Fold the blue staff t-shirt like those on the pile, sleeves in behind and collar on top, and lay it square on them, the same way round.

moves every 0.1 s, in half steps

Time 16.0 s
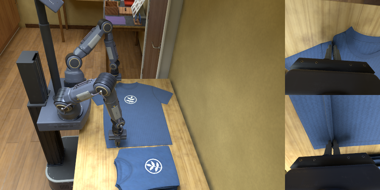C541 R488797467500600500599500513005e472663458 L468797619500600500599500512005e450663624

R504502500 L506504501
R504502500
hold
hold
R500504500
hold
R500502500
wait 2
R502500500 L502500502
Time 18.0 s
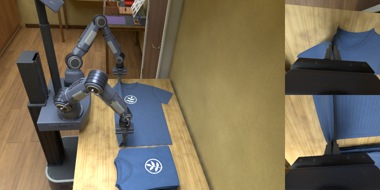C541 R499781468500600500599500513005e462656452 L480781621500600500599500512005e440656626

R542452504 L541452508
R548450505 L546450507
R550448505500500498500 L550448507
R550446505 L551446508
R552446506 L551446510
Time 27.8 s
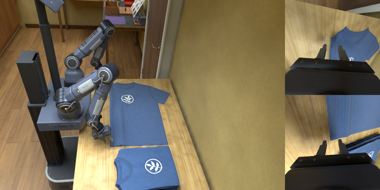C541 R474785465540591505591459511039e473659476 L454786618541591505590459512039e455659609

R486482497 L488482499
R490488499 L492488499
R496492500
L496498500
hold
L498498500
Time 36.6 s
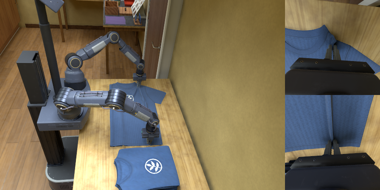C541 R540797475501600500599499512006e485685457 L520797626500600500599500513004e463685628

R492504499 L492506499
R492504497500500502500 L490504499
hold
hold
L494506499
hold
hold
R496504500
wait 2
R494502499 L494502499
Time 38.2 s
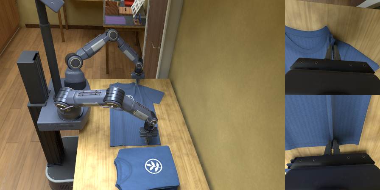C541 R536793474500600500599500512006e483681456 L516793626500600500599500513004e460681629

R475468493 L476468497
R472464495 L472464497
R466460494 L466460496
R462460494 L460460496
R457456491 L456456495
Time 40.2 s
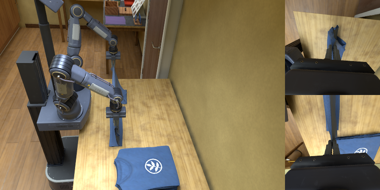C541 R484745466500600500599500513004e426638452 L464745620500600500599500513004e404638617

R460466494 L460468496
R464470494 L464470496
R468474495 L468472497
R470478495 L470476495
R476482495 L476482495
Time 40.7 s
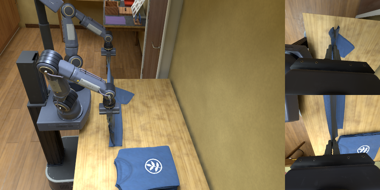C541 R475738465500600500599500513004e412635455 L455738619500600500599500513004e392635610

R480484498 L480486498
R486488499 L488490499
R492492497 L492492499
hold
hold
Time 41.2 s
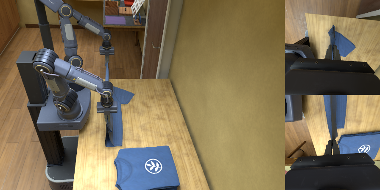C541 R473736465500600500599500513004e407635456 L453736618500600500599500513004e388635608

hold
hold
hold
hold
hold
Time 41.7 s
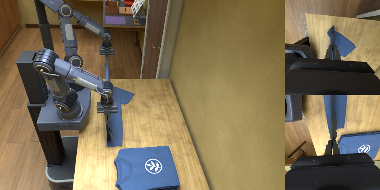C541 R473736465500600500599500513004e407635456 L453736619500600500599500513004e388635608

hold
hold
hold
hold
hold
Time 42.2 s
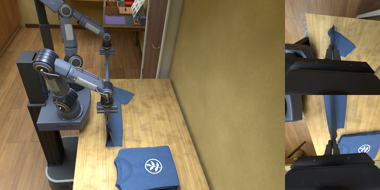C541 R473736465500600500599500513004e407635456 L453736619500600500599500513004e388635608

hold
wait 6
R500500500 L500500502
R502502500 L502500502
R506502501 L504502500
R508504501 L508504501
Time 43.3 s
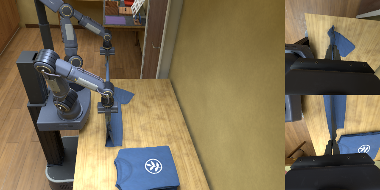C541 R474736465500600500599500513004e409635456 L454736619499600500599501513004e389635609

R510506501 L512506501
R514508501 L516508502
R518512502 L518512502
R522512502 L520514504500502500500
R524514503500500502500 L524514505
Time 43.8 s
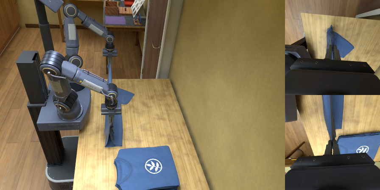C541 R479739465500600500599500513004e415636454 L459740619499600500599501512004e395636612

R526518503 L526516505500500500500
R528520505 L526520503
R528520505500500500500 L528522503500500502500
R530524503500500502500 L530524505
R530528503 L530526505500500502500
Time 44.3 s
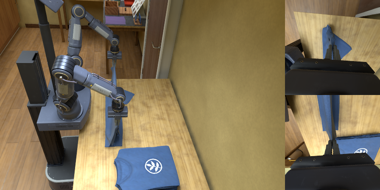C541 R488746467497600500599503513004e428639451 L468746620498600499599503512004e406639618

R532530503500500502500 L532530503500500502500
R532530503498500502500 L532532505500500502500
R534532506498500504500 L532534505500500504500
R534536506500500504500 L534534506500500504500
R534538504500500504500 L536536504500500504500
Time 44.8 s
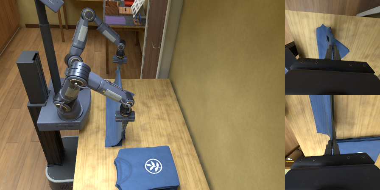C541 R497756468494600499599506513004e444645450 L478756622494600499599506512004e421645624

R534538504500500504500 L536536504500500504500
R536538504499500506500 L536540506499500506500
R536538504499500508500 L536540506499500506500
R534540506499500508500 L536538506499500506500
R536540506497500506500 L536538504499500508500
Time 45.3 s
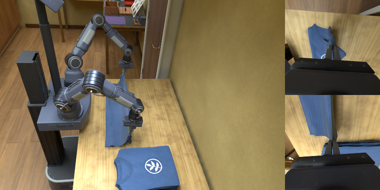C541 R508767469487599499598513513004e460654450 L488767623487599498598513512004e436655627

R536538504497500508500 L536538504499500508500
R536538504499500508500 L536538506499500508500
R534538506499500508500 L534538506501500508500
R534536506499500510500 L532538503501500508500
R532534503499500510500 L532534503499500508500
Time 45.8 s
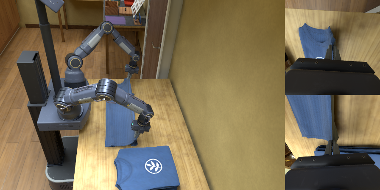C541 R518778471478598498597522513004e474667453 L498778624478598497597522512004e451667628

R530534503497500508500 L532534505499500510500
R530534505497500508500 L530532505499500510500
R530530505499500510500 L528530503499500508500
R528528503499500510500 L528528503499500508500
R526526503497500508500 L526526505499500508500
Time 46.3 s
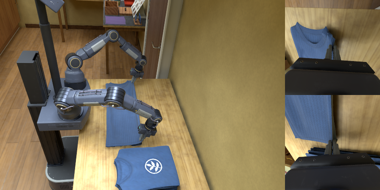C541 R527787472469595496594531512004e484681457 L507787625470595496594531512004e462681627

R524524503497500508500 L524524505499500508500
R522522502499500508500 L524522503499500508500
R522520502499500508500 L522520502499500508500
R520516504499500506500 L520518502499500506500
R516514504499500506500 L516514504500500504500
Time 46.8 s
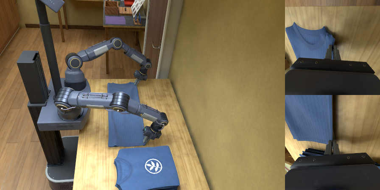C541 R533793473463593495592538512004e490694462 L514793626463593495592537512004e469695624

R514512501497500506500 L514510503500500504500
R510510501 L510508501500500504500
R508506501500500502500 L508506499500500504500
R504502498500500502500 L504504500
R502502498500500502500 L502502500
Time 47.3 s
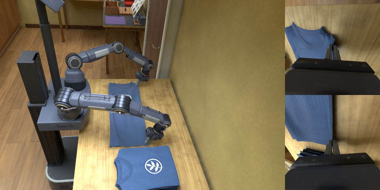C541 R536795473460591495591541512004e492701465 L516795626460591494591540511004e472702621

hold
hold
hold
R500498500500500500510 L500498500500500500508
R502496500500500500516 L502498502500500500516
R504496500 L504496500
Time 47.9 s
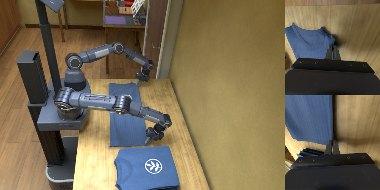C541 R536795473459591495590541512004e492703466 L517795626460591494591541511004e472703621

R504496500500500500522 L504496500500500500522
R504496500 L504496500
R504496502 L504496500
R504496502 L504496500
R502496500 L502496500
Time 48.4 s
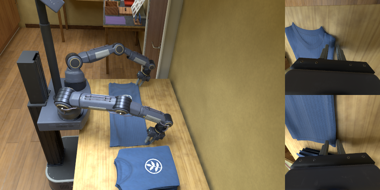C541 R538794473459591495590541512026e493704467 L519794627460591494591541511026e473704620

R502494500500500496500 L502494500500500498500
R504490500501500494504 L504490498500500496503
R508484501501500490500 L508484501503500490500
R512480501501500486507 L512478501503500486507
R514472501504500482500 L514472501502500482500
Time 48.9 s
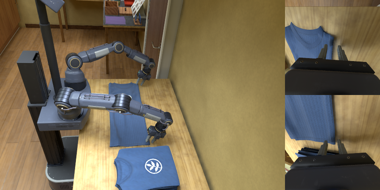C541 R541791473466594495593534512033e492699466 L521791627466594496593534512033e472699621

R512468503504500478504 L512468501502502478504
R510464501503500476500 L510464501505500476500
R506462501503500476504 L506464501505500476503
R504464502504502478500 L504464500502500478500
R502468500504500478503 L502466500502500480503
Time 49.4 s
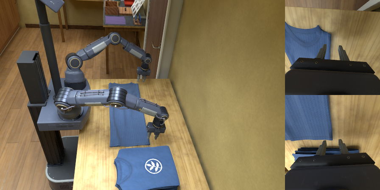C541 R544782474486599498598514512041e486683460 L524782627486599499598514512040e464684624

R500470498504500480500 L502470500502500480500e470464515
R498474498502500484500 L498476500502500484500
R498484500501500490500 L498484500501500490500
R498490500501500494500 L500488500501500492500
R498494500 L498494500
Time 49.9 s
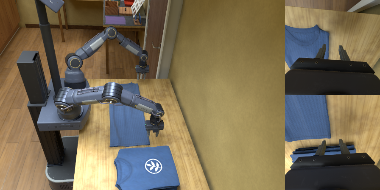C541 R544777474499600500599501513044e480675457 L525777627499600500599501512043e458676627

R498496500500500498500
hold
hold
R496498502500502500500 L498498498500502500500
R492498503500504500500 L499498494
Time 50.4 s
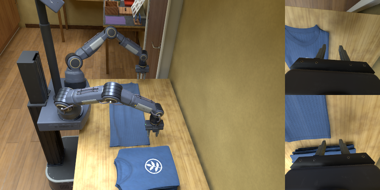C541 R544777474500600500599500512044e480674457 L524776627500600500599500512043e458676627

R487496507500506500500 L497496488500506500500
R483494510500508500503 L496494483500508500503
R476494516500512500500 L496494479500512500500
R470494521500514500500 L497494474500516500504
R467492523500516500500 L495494469500516500500
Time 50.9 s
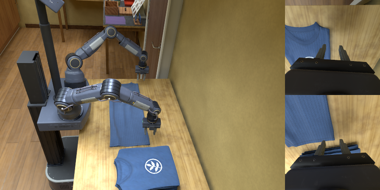C541 R539776478500600500600500503047e478670459 L524775622500600500600500502043e458674625

R463492524500520500500 L496492465500518500505
R459492530500522500500e487478507 L494492459500522500500
R454492535500524500504e487476511 L495492455500524500507
R450492539502526500500e486472521 L495492451500528500500
R447494541502528500500e485472525 L495494449500530500500
